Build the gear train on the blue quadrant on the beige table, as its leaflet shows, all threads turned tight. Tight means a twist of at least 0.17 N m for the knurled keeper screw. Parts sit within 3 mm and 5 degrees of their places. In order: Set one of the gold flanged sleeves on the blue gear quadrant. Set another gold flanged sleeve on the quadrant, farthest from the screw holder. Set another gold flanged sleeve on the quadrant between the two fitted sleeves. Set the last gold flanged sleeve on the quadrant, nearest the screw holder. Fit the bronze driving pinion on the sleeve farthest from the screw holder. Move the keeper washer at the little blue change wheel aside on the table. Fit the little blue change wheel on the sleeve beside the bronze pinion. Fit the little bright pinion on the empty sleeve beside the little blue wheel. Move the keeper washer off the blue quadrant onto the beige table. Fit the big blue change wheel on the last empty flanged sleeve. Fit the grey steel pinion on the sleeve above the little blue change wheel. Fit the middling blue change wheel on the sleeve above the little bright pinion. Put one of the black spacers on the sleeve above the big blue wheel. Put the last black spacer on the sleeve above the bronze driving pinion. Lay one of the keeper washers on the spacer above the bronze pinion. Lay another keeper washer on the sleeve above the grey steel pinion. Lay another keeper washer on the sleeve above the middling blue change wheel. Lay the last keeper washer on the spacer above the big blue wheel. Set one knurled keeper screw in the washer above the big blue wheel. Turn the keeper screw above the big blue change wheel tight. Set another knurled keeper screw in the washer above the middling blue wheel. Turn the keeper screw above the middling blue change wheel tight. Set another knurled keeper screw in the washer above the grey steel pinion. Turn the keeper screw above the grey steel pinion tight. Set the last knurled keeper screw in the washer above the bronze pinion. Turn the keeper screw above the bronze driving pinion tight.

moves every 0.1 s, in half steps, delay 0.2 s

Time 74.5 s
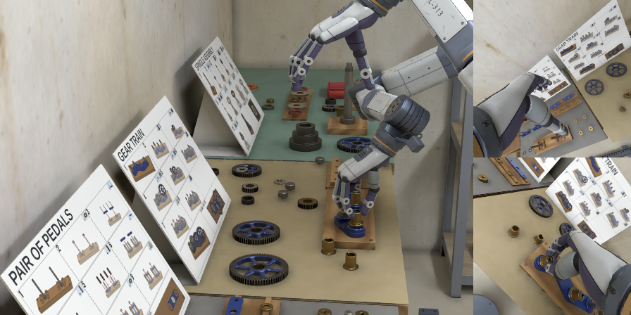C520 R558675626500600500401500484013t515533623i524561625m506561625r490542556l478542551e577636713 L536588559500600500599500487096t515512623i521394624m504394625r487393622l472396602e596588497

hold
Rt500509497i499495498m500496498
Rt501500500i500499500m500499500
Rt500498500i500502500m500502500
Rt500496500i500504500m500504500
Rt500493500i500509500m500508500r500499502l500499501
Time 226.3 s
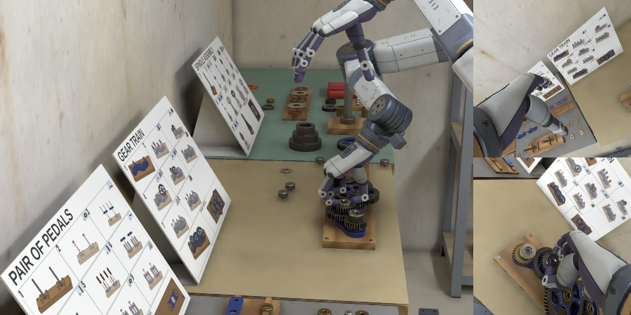C520 R552678640500600500401500483017t517521607i518564608m506544566r490541560l479540554e571618727 L538588574500600500599500487096t515512623i521394624m504394625r487393622l472396602e598588513

Rt499501499i500498499
Rt500499500i500499500
R500500500t500498500i500502500
Rt499496500i500505500
Rt499493502i499513500m500500502r500500502l500500501
Rt500498500i499510500m500499505l500500502
Rt500501499i498506499m500500506
Rm500500505r500500502l500500502
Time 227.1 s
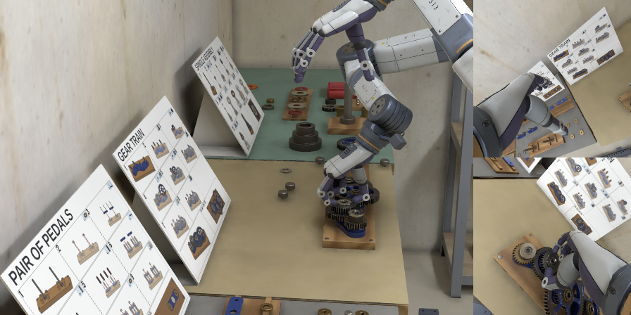C520 R552678640500600500401500483025t516517607i518570608m506544566r490541560l479540554e571618727 L538588574500600500599500487096t515512623i521394624m504394625r487393622l472396602e598588513

Ri499500500r500500502
Rm500500502r500500502l500500502
R500490500r500500502
R500478500r500500502
R496468512l500499501
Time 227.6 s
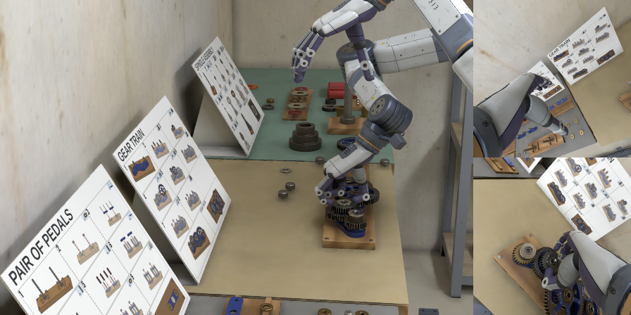C520 R552678640500600500401500483026t516518606i516576608m506544573r490541563l478540557e571618727 L538588574500600500599500487096t515512623i521394624m504394625r487393622l472396602e598588513

R489470534r500499501
R480478565
R474490595l501500501e536470596
R468500614
R467506621
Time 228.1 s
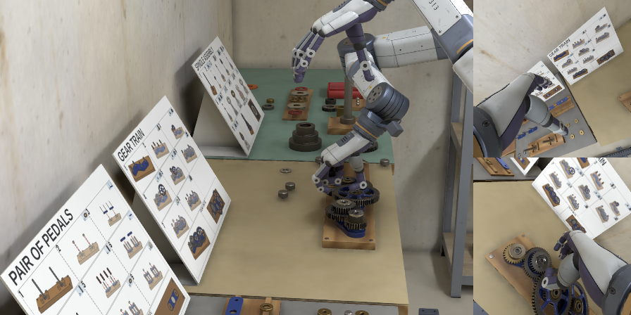C520 R550672646500600500401500483026t516518606i516576608m506544574r490540566l478539559e573615734 L538588573500600500599500487096t515512623i521394624m504394625r487393622l472396602e598588513

R467508621
R467508621e573478592
R466510620e573474581
R465510618
R466510620
